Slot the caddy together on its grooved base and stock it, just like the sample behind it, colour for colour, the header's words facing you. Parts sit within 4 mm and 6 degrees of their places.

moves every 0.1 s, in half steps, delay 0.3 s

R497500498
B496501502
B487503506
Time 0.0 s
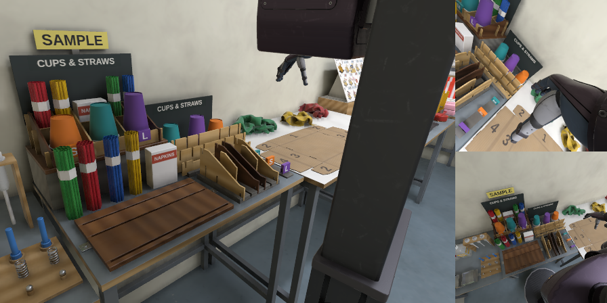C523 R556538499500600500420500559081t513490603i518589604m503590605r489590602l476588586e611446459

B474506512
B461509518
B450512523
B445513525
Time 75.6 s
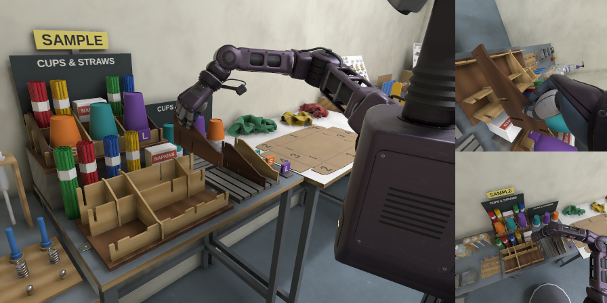C523 R469560434470590532445511417001t513531605i519545606m503544604r489540602l476540592e558520450

R419496418e415488443
R420502417e416498439
R423510416500500500500e418504433
R424516412e420510427
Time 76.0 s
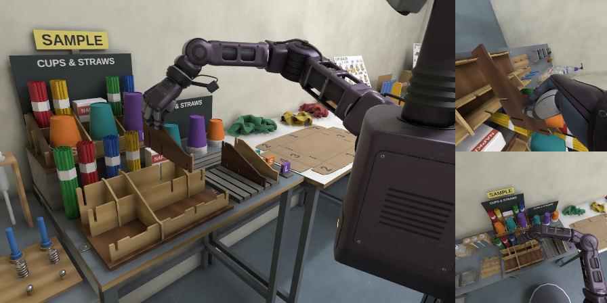C523 R454558420471590531445511417001t513531605i519545606m503544604r489540602l476540592e539517439

R426522412e425518423
R432526414502500501500e432524421
R443528427e444526425
R455524441
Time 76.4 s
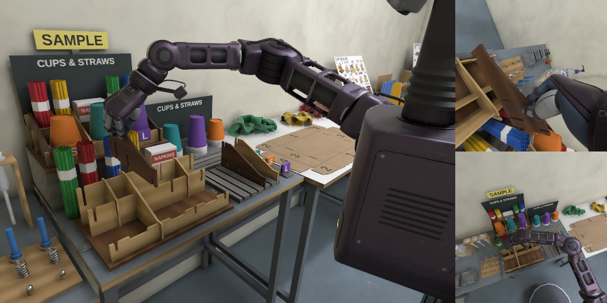C523 R435561401471590531445511417001t513531605i519545606m503544604r489540602l476540592e523518424

R475514466
hold
hold
hold
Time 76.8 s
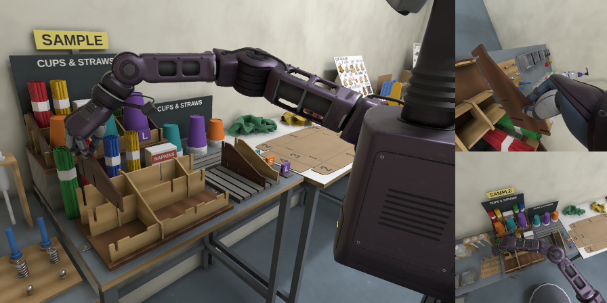C523 R426566389471590532445512417001t513531605i519545606m503544604r489540602l476540592e513523411

hold
R501504498494504498500
R500512500488508496500t499511497
R502520501
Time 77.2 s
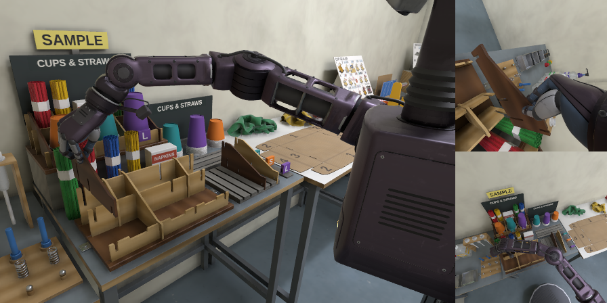C523 R426566389471590532445511417001t513531605i519545606m503544604r489540602l476540592e513523411

R503524500
R502532497
R502540497
R501544498
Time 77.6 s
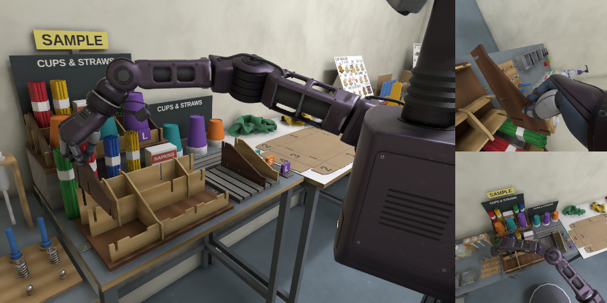C523 R426569389473592528442508419002t512530605i519545606m503544604r489540602l476540592e513526412

R501540498
R501524498
hold
hold
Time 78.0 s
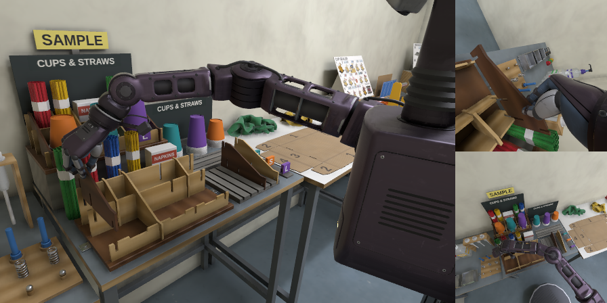C523 R426577389474592528442508419002t512530605i519545606m503544604r489540602l476540592e513530414

hold
R501500496501504498500
R501506496502506497500
R501516496
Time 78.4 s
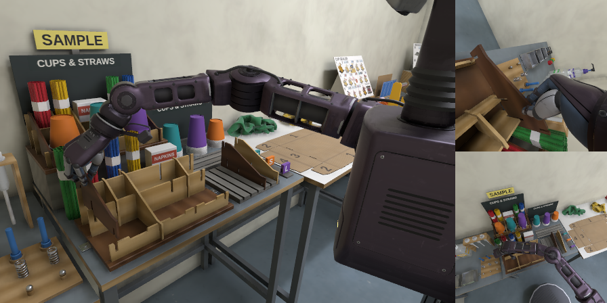C523 R426579389473592528442508419002t512530605i519545606m503544604r489540602l476540592e513531414

R500528497e496508495
R501534498
R501534498
R501522498
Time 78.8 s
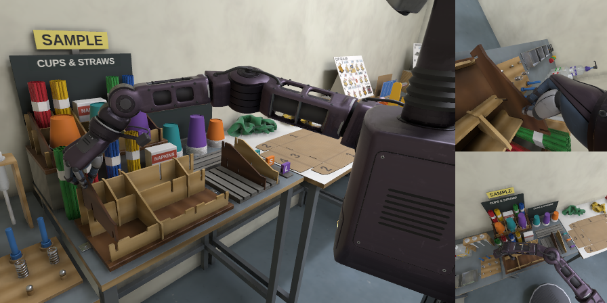C523 R426584389476592530440510420002t512530605i519545606m503544604r489540602l476540592e512532413

R501510498
hold
hold
hold
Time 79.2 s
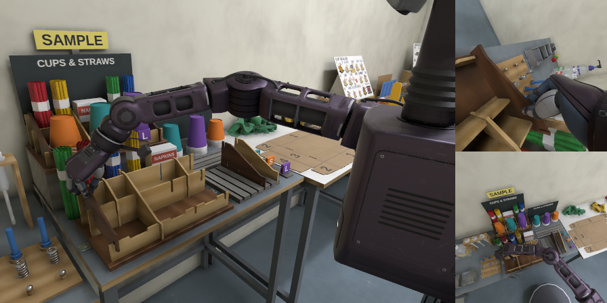C523 R426588389475592529440510420002t512530605i519545606m503544604r489540602l476540592e512534413

hold
R501502498
R501510498
R501518498
R501524498
R500528497
R500518497
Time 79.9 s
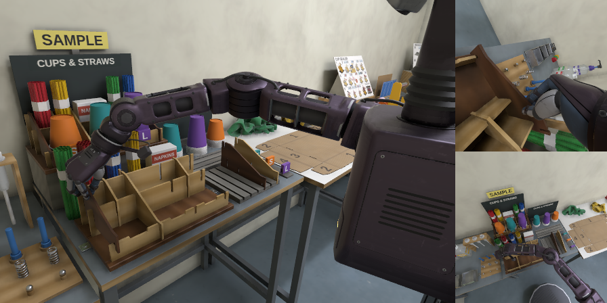C523 R426589389475592529440510420002t512530605i519545606m503544604r489540602l476540592e512535413

R501506498
hold
R501500498
hold
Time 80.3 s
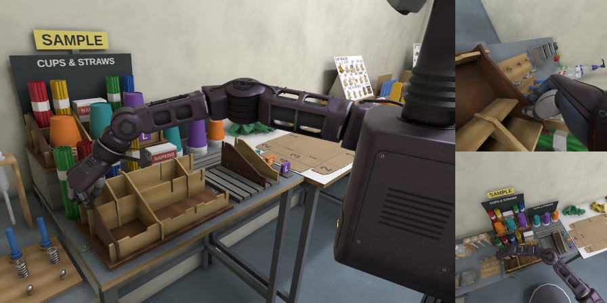C523 R426594389475592530440510420002t512530605i519545606m503544604r489540602l476540592e511538412

Rt499506498i499497499r500499499
Rt501500500i500501500r500499500
R501498498t500498500i500502501m500502500r500502500l500502500
R501496498t500496500i500504501m500505500r500504500l500504500
R501482498t500491499i501514499m500511500r500514500l500512500
R501460498t500490499i500515500m500512501r500516501l499517501
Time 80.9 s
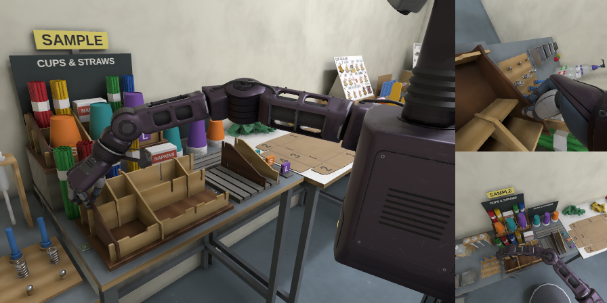C523 R426594389475592530440510420004t513528606i518545606m503545604r489540602l476541592e511538412

R508444503t500494499i499511499r501511500l500512500
R519438514i499503499r500507500l501508499e519456524
R541450536l501505499e535454549
R562462560500498500500m500501500e554458574
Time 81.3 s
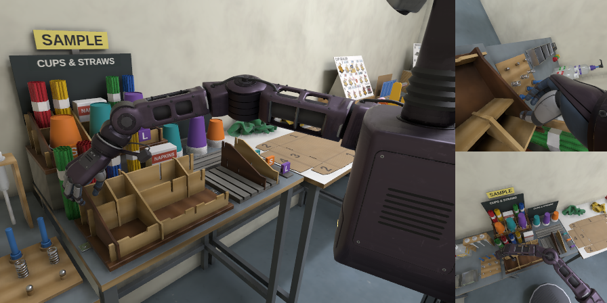C523 R426586390475592530440510420027t513519604i518560606m503558605r490556602l476557592e512534413

R579476575r500501500e569468588
R584486581500498500500t500501500e578476586
R582494580502498501500
R582500580
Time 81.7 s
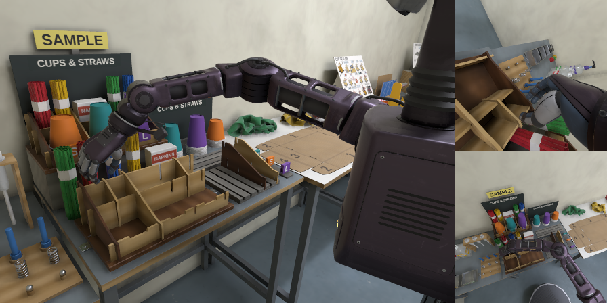C523 R437579400475592529441509420027t513519604i518559605m503559605r489559602l477561592e522525427

R584502581502498501500
R581504582e587506558
R583506583503498500500
R583508583503498500500
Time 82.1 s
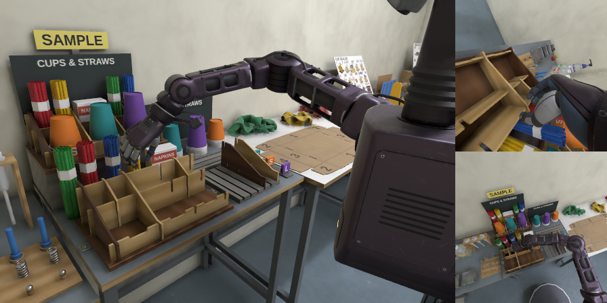C523 R454578417473592530442509419026t513520604i518559605m503559605r489559602l477561592e540524442

R581508582
R580508580502498501500e587520531
R581510582
R582510580502498501500
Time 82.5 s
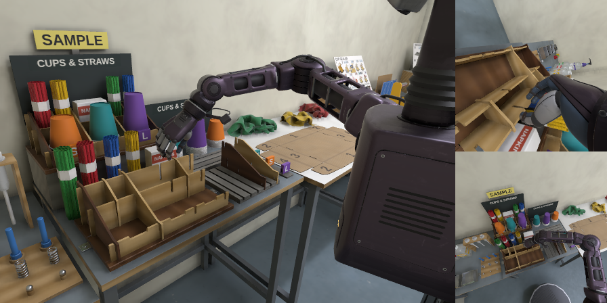C523 R473580436472591530443510419026t513520604i518559605m503559605r489559602l477561592e559528452

R582512580
R584512578503498500500
R583512576503498500500
R584512574502498501500
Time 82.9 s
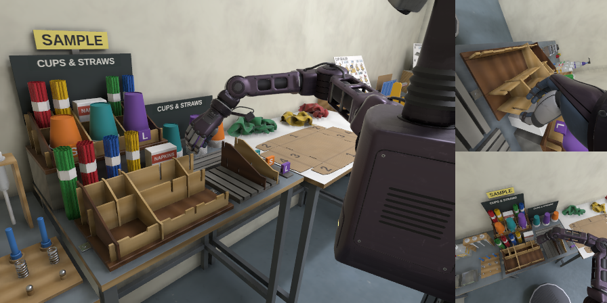C523 R488582451470590531444509418026t513520604i518559605m503559605r489559602l477561592e577533456

R579512568
R569512558
R547508538
R521502516
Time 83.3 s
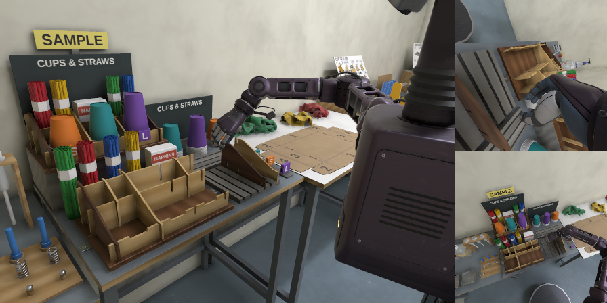C523 R507585468469590531445510417026t513520604i518559605m503559605r489559602l477561592e592538456

hold
R497498498
hold
hold
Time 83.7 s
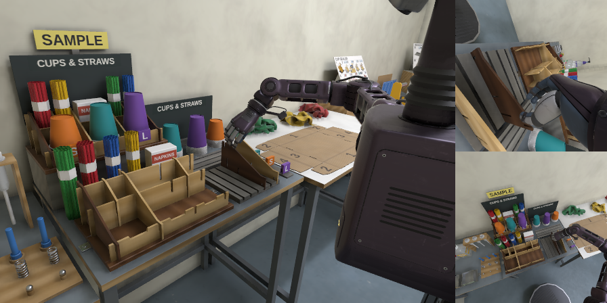C523 R511586472469590531445510417026t513520604i518559605m503559605r489559602l477561592e597540455

hold
R500518497t500504500i500495500m500495500r500494500l500495500
R500538497e498502499
R501548498t500504500i500494500m500495500r500494500l500495500e497504500
R501540498t500504500i500494500m500495500r500494500l500495500e497504500
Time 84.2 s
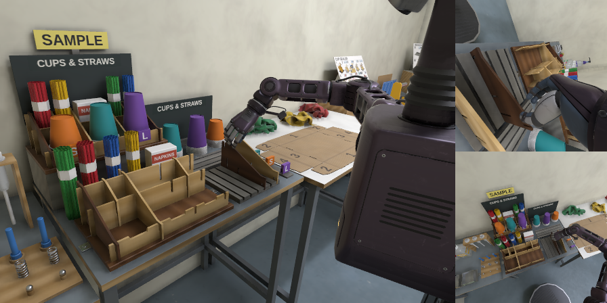C523 R511586472469590531445510417026t513520604i518559605m503559605r489559602l477561592e596540455

R500526497i500494500m500495500r500494500l500495500
R500510497t500504500i500494500m500495500r500494500l500495500
Rt500504500i500494500m500495500r500494500l500495500
Rt500504500i500494500m500495500r500494500l500495500
